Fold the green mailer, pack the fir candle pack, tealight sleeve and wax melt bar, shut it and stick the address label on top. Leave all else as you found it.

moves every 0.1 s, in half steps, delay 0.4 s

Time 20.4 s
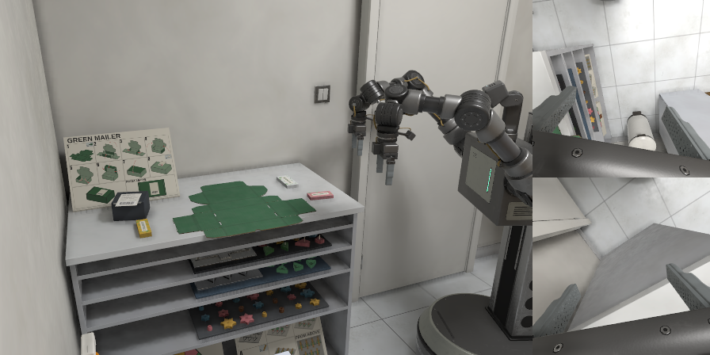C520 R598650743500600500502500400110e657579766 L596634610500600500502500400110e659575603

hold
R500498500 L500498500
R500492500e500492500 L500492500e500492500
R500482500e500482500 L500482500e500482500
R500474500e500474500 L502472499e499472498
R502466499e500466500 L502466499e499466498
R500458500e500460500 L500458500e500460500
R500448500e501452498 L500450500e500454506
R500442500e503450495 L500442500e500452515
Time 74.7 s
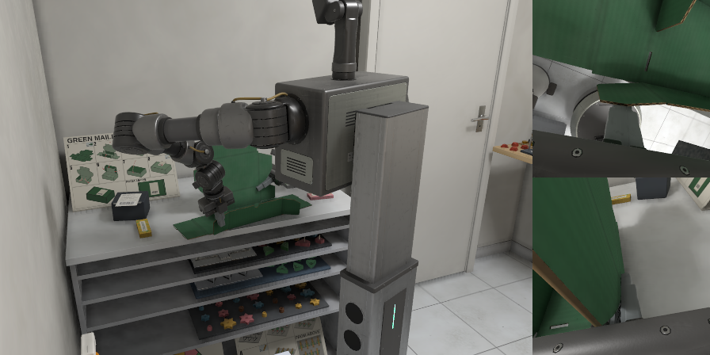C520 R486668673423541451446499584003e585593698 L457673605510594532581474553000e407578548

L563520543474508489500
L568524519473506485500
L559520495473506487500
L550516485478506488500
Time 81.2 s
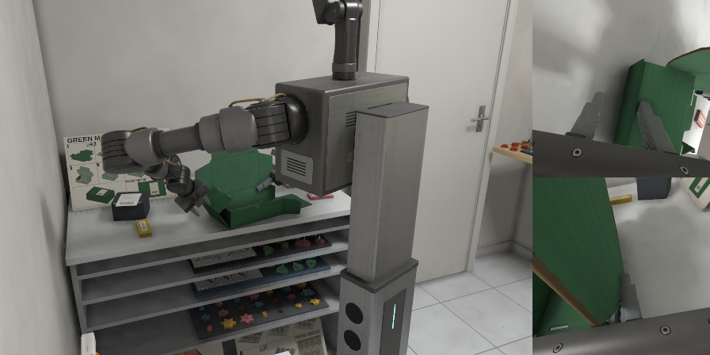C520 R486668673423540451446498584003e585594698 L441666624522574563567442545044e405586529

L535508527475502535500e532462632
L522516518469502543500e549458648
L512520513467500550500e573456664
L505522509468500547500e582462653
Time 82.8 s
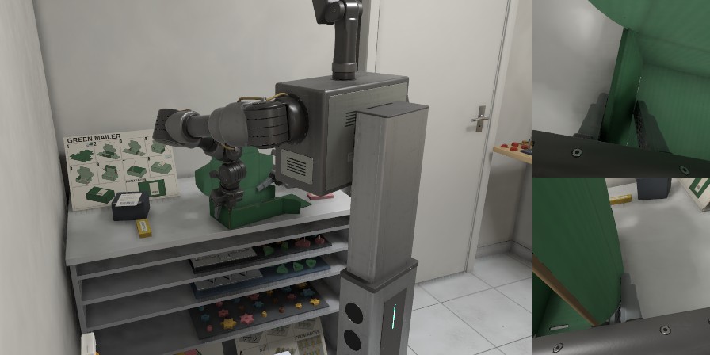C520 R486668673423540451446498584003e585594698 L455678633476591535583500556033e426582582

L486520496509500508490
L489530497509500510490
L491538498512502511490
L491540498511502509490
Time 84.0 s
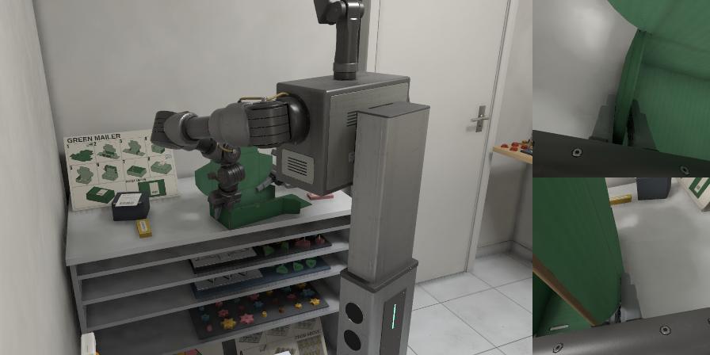C520 R486668673423540451446498584003e585594698 L453679632474589537581500558015e425584579

hold
hold
hold
hold
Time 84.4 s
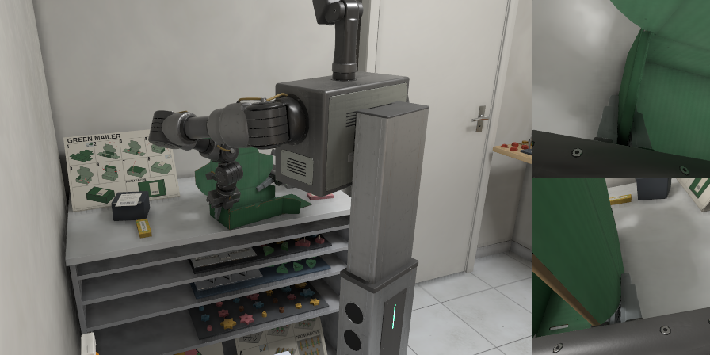C520 R486668673423540451446498584003e585594698 L452679631477591535582500557009e424583579

hold
L499506504
L500498506501502502517
L508498512
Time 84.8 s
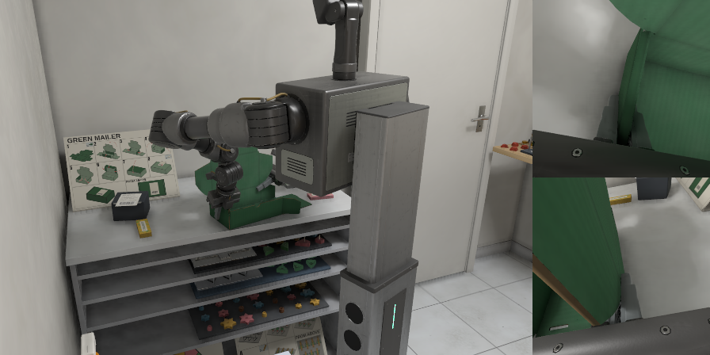C520 R486668673423540451446498584003e585594698 L452679631477591535583500556009e424583579

L518500518502502501525e517498520
L513508515
L504512507
hold
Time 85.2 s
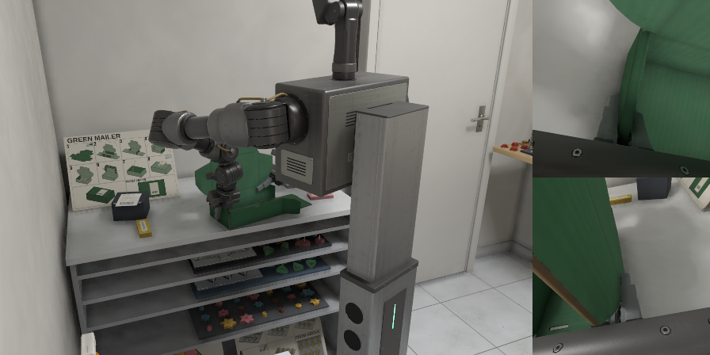C520 R486668673423540451446498584003e585594698 L452679631476591534583500556009e424583579

L497510505500498500490
L494506502500498500490
L489502499502500499490
L484500496
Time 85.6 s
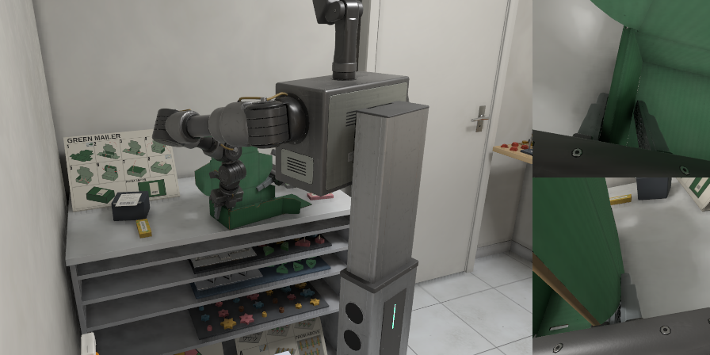C520 R486668673423540451446498584003e585594698 L455679633476591535583500555035e426582581

L487500498505502503490
L487508498506500505490
L494520502511500507491
L494530502513500509500
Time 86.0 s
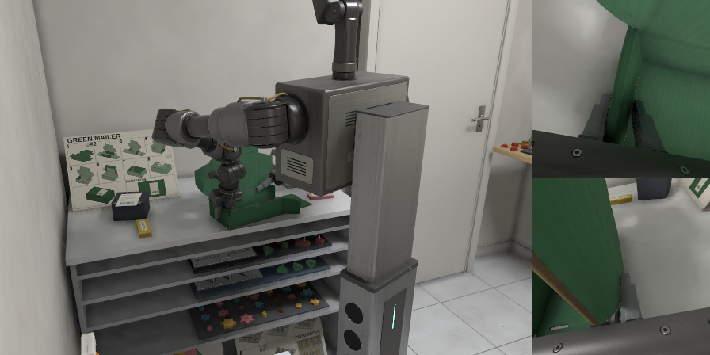C520 R486668673423540451446498584003e585594698 L454679633477591534583500556026e426582581

L499538502513502509500
L499540502
L501540502
hold
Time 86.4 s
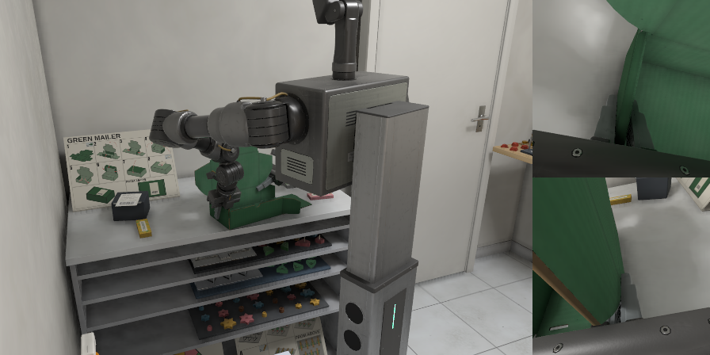C520 R486668673423540451446498584003e585594698 L452679632475590536583500556012e424582579

hold
hold
hold
L501530504507504504500
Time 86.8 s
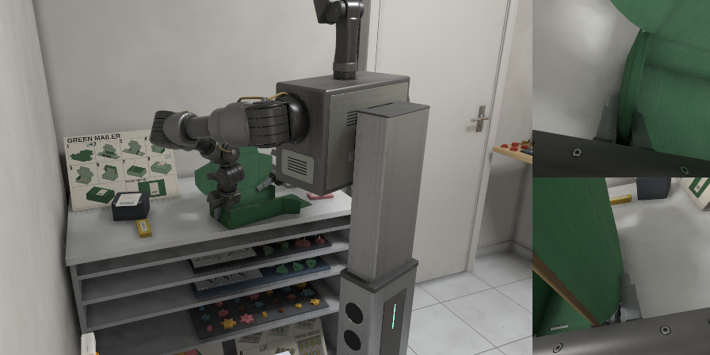C520 R486668673423540451446498584003e585594698 L452679632474589537582500557010e424583579

L501526504504504501500
L501520504502504499500
L500514506500504500500
hold
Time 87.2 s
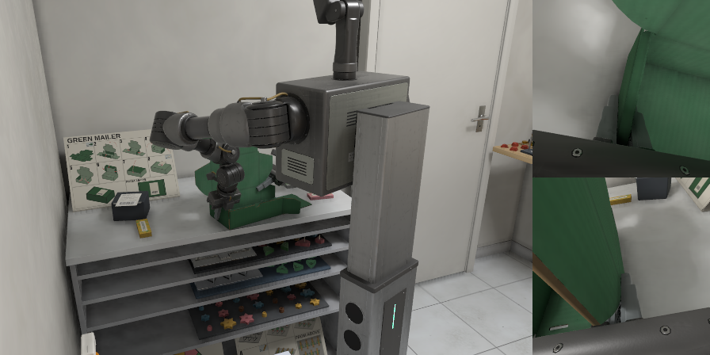C520 R486668673423540451446498584003e585594698 L452679632474589536582500557010e424584579

hold
L498512507505502503496
L498512507505502503509
hold
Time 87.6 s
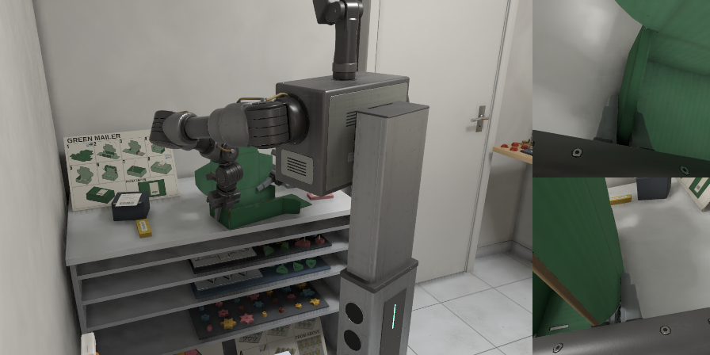C520 R486668673423540451446498584003e585594698 L452680631476591533582500557010e424583579

hold
hold
hold
hold
L498502507
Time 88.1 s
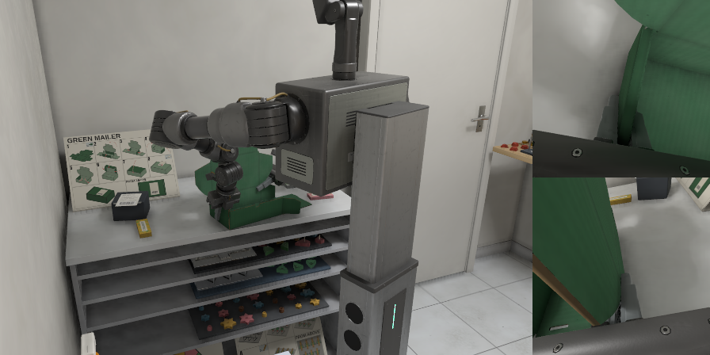C520 R486668673423540451446498584003e585594698 L452680631477591533582500557009e424583579

L498494509505502503516
L507494515
L517498520502500501524
L515504516502500501500
L505510509
hold
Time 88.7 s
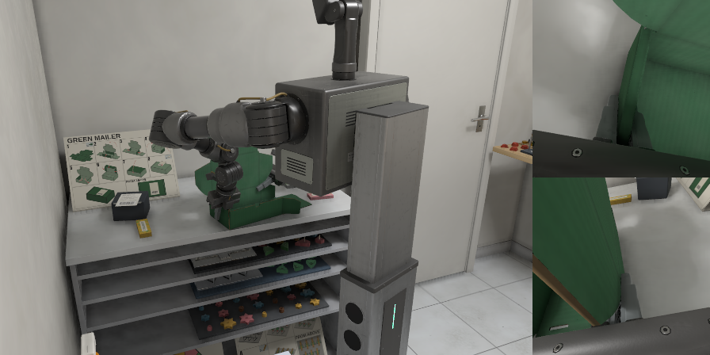C520 R486668673423540451446498584003e585594698 L452679631477591534583500556010e424583579

L499510502500500500490
L494508500500500500490
L493504498502500499490
L491502498502500499490
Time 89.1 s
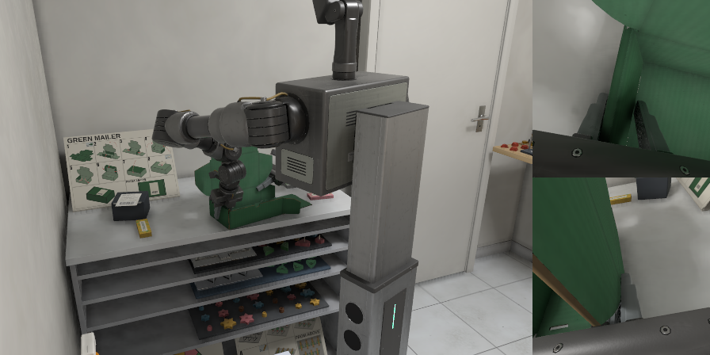C520 R486668673423541451446498584003e585593698 L455679633476591535583500556035e426583581

L491500497502500501490
L494510500505502503491
L497520503510502505500e501514496
L499532504513500509500
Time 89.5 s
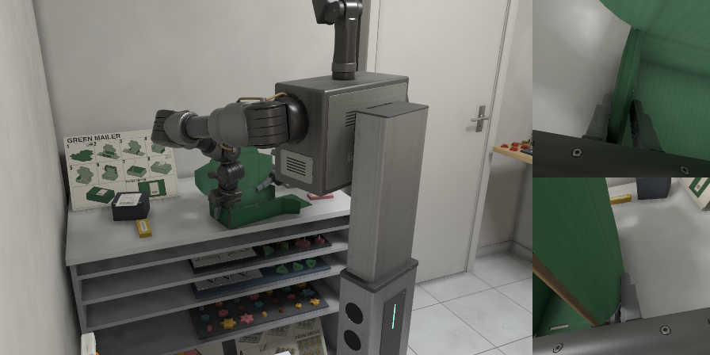C520 R486668673423540451446498584003e585593698 L454679633476591534583500556023e425583580

L499540502513500509497
L501542502
hold
hold
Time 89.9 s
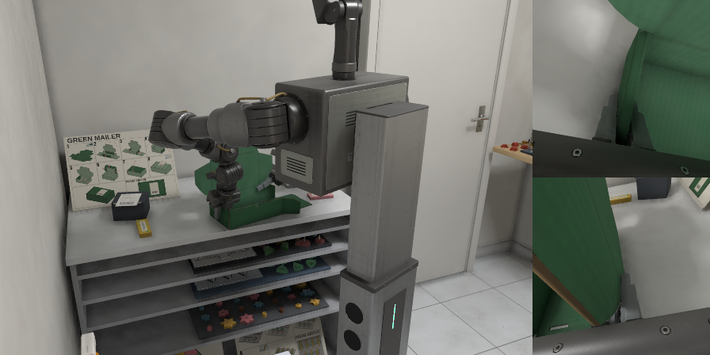C520 R486668673423540451446499584003e585594698 L452679632476590536583500556012e424583579

L503538503511504507500
hold
L501536504511504507496
L501532504507504504508
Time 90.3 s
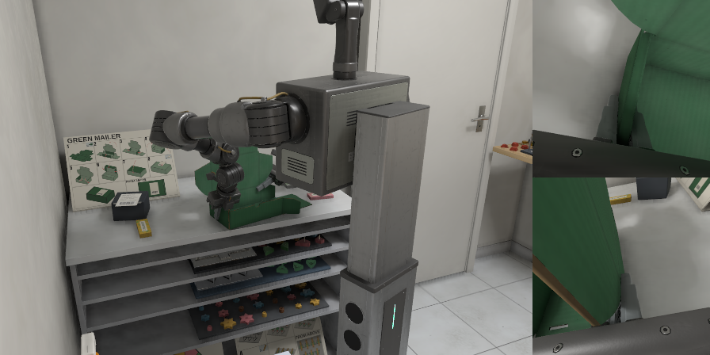C520 R486668673423540451446498584003e585594698 L452679632474589537582500557010e424583579

L501526504505504503500
L501520504500504500500
L501514504498504499500
L501514504498504499500
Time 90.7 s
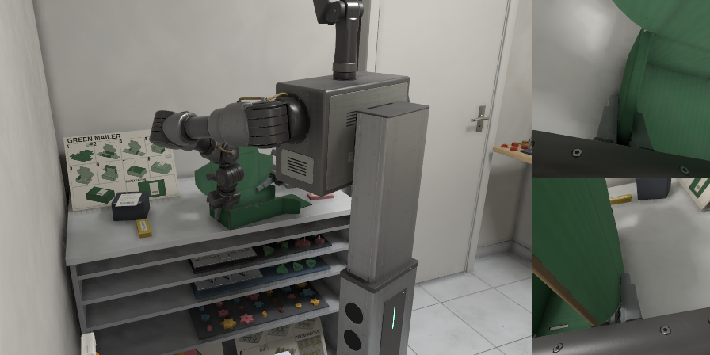C520 R486668673423540451446498584003e585594698 L452679632474590536582500557010e424583579

hold
hold
hold
L499512504502500501500
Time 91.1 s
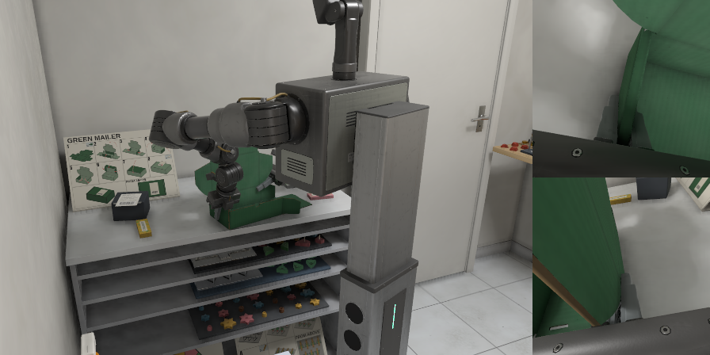C520 R486668673423540451446498584003e585594698 L452680632476590535582500557009e424583579

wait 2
L501506504
L504498499505502503500
L508494493511502507500
L512490486516502510500
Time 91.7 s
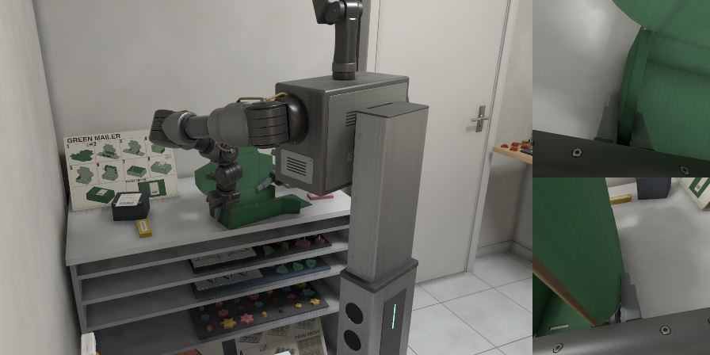C520 R486668673423540451446498584003e585594698 L452680631477591534583500556010e424583579

L516488483521502513500
L516488483524504516500
L514490483526504517500
L512490484526504515500
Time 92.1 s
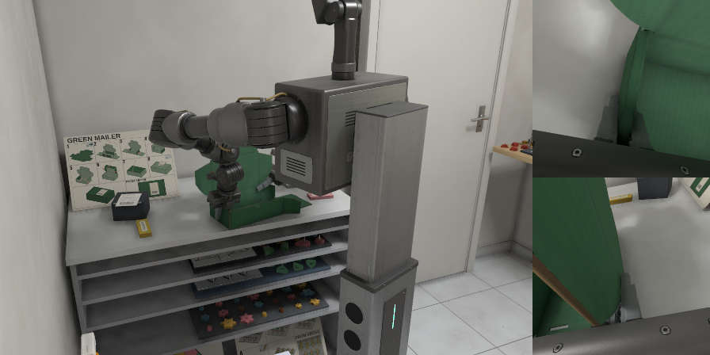C520 R486668673423540450445499583003e585593698 L453679631475590536583500556010e424582579

L509494487523504514500
L507496489523506514500
L506498492518508511500
hold
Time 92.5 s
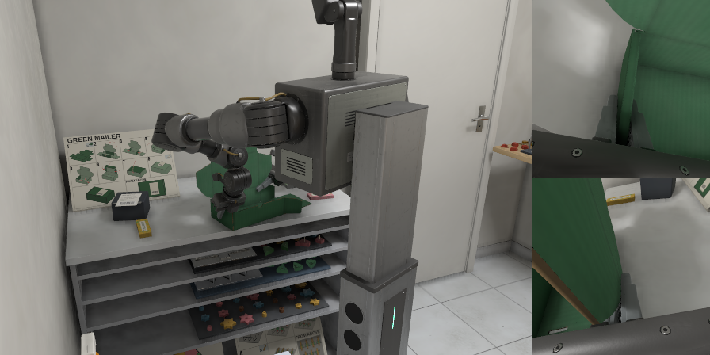C520 R486668672424540448444499583003e584594698 L455677627466582547582501557012e426585581

hold
hold
L505504494511508507513
L505502494
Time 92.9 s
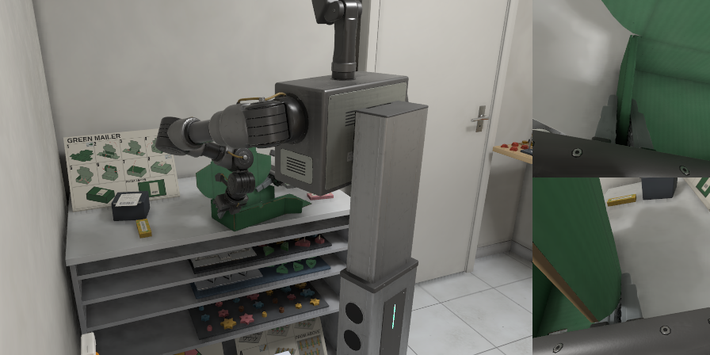C520 R485668671424540448443500582004e584594697 L456675627463577552581500559012e428589582

L505500494
L499498498
hold
hold
hold
